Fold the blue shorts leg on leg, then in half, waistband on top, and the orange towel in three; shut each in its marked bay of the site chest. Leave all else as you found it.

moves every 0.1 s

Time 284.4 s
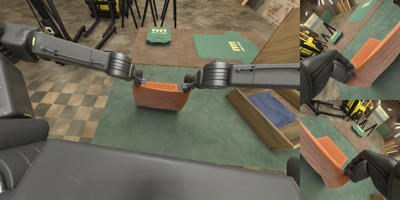C558 R543598325500600497496503600000t513529604i518541605m503539606r490538602l477539592e612534274 L485598333499600497469497405000t512472603i518462604m503462605r490462602l477432592e406529304 E508558

R498507492497500500500 L498507492498500501500e501500501
R497512487496500499500e497501504 L496512487496500501500e501502501
R496516483495500499500 L496515483495500502500
R496518481494500500500 L495518481494500502500
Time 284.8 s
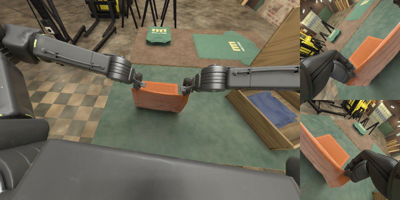C558 R542602321500600493496507600000t513529604i518541605m503539606r490538602l477539592e611535275 L484602329498600493470493405000t512472603i518462604m503462605r490462602l477432592e406529304 E508558

R496520480493500500500 L495520481494500502500
R496520481493500500500 L496521481494500502500i496524484
R496521481494500499500 L496521482494500502500
R497521481494500500500 L496522481494500502500
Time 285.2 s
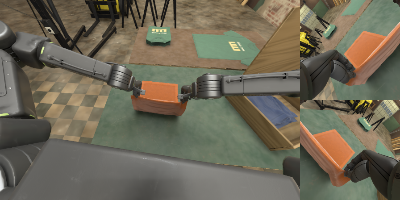C558 R541609315500599485497515599000t513529604i518541605m503539605r490538602l477539592e611538277 L483609323496599486470485406000t512472603i518462604m503462605r490462602l477432592e407533306 E508558

R497522480495500500500 L496522480495500502500
R497523480495500500500e497510505 L497523479495500502500e505511506
R498523480495500499500 L497523481495500502500e506511506
R498522486 L498522486e505510506
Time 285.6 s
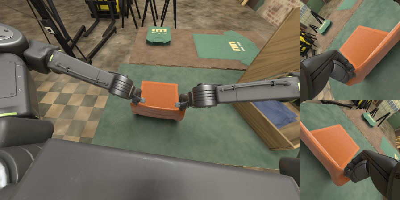C558 R540617308501598479497521598000t513529604i518541605m503539605r490538602l477539592e610542279 L482617316494598480470479407000t512472603i518462604m503462605r490462602l477432592e408537308 E508558

R499521492497500500500 L498521492497500501500
R501518504499500500500 L500518503499500500500
R503516513i495473483 L501517513
R504515522502500500500 L503515522502501499500
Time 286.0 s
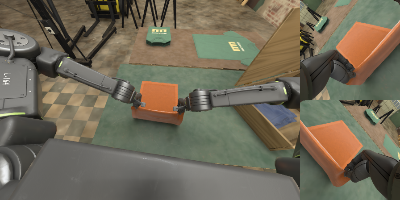C558 R540624308501597477497523597000t513529604i518541605m503539605r490538602l477539592e609546281 L482624316493597478470477407000t512472603i518462604m503462605r490462602l477432592e410541309 E508558

R504515526 L503515526
R504515526503500500500 L503515527503500499500
R504515524 L503515525
R504516522503500500500 L503517522503500500500
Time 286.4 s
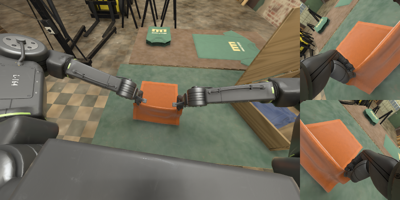C558 R541630317501598479497521598000t513528604i518541605m503538605r490538602l477539592e607549282 L483630325494598480470479407000t512472603i518462604m503462605r490462602l477432592e412545310 E508558

R504517521 L502517521e504519503
R503518521e491508508 L502519520502500500500e503520503
R503519520502499500500 L502519520502500499500e505517502
R503519520 L502519520
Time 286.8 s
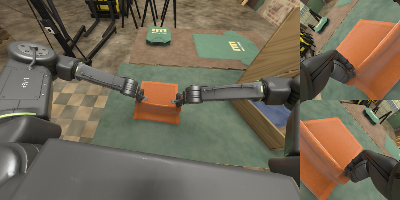C558 R542636325501598481497519598000t513528604i518541605m503538605r490538602l477539592e604552285 L484636333494598482470481407000t512472603i518462604m503462605r490462602l477432592e414550312 E508558

R503520519502500500500 L502519519502500499500
R504520518 L502521518
R504520517 L502521517
R503518514 L501518514
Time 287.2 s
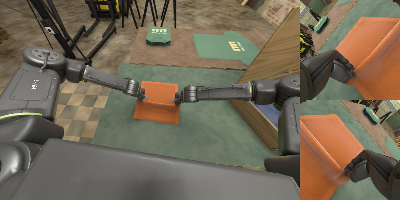C558 R543643331500598482497518598000t513528604i518541605m503538605r490538602l477539592e602556287 L485643339495598483470482406000t512472603i518462604m503462605r490462602l477432592e417555313 E508558

R502514510 L501514510
R501508505 L500508506
hold
hold
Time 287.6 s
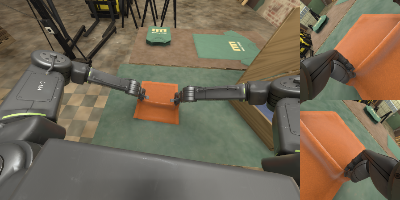C558 R543647334500598482497518598000t513528604i518541605m503538605r490538602l477539592e600558288 L485647342495598483470482406000t512472603i518462604m503462605r490462602l477432592e419557313 E508558

hold
R501501501 L499501501
R501503503 L499503502
R500506504 L499506504
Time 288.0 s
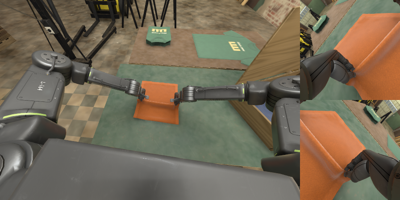C558 R543648335500598482497518598000t513528604i518541605m503538605r490538602l477539592e600559288 L485648343495598483470483406000t512472603i518462604m503462605r490462602l477432592e419558313 E508558

R500508505 L499508505
R501509506 L499509506
R501509506 L500509506
R501509506501500500500 L500510506501500500500
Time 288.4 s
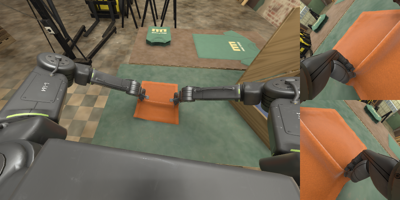C558 R543651337500598482497518598000t513528604i518541605m503538605r490538602l477539592e598561289 L485651345495598483470482406000t512472603i518462604m503462605r490462602l477432592e420560314 E508558

R501509505502500500500e495504503 L500510505
R502508504 L500508505502500500500
R501506503 L500506503
R501504501501500500500
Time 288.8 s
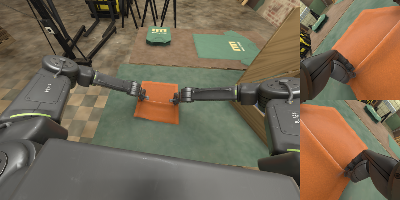C558 R543654338500599484497516599000t513528604i518541605m503538605r490538602l477539592e597562289 L486654346495599485470484406000t512472603i518462604m503462605r490462602l477432592e421562314 E508558

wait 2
L499499500
hold
Rt507543471l500501500 Lt507458473i496524484m502513491
Rt504534482i497484491m501495496r499506501l500503500 Lt505467483i498514492m501504495r499493502l500501500
Rt501510496i499505499m500512499r499515501l497520502 Lt502491497i500489502m500487501r499482502
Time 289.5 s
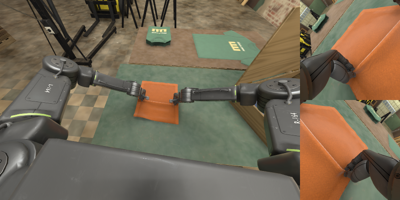C558 R544654338500599484497516599000t513529604i518541605m504539606r489539602l477540592e597563289 L486654346495599485470484406000t512472603i518461604m503461605r490461602l477432592e421562314 E508558

Rt499488501i500520501m499522501r499523501l498524500 Lt500512501i500478501m500480500r499479501l500501499
Rt499483501i499520500m498520500r500517500l500520499 Lt500517501i499479500m500478500r499480500
Rt499480501i499520499m499517499r501508499l502508499 Lt500519502i499481499m501484499r500492499
Rt500491500i499509499m500508499r501506499l502505499 Lt500508501i500491500m500492500r501494499
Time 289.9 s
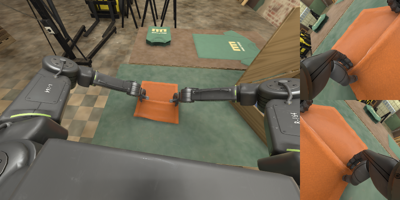C558 R544654338500599484497516599033t512516604i518562605m503561605r489560603l476563592e597563289 L485654347495599485470484406034t512484604i517438605m503437605r488438603l477433591e421562314 E508558

Rt500498500i500502500m500503500 Li500498500m500498500
Lt500499500
Li500501500m500501500
hold
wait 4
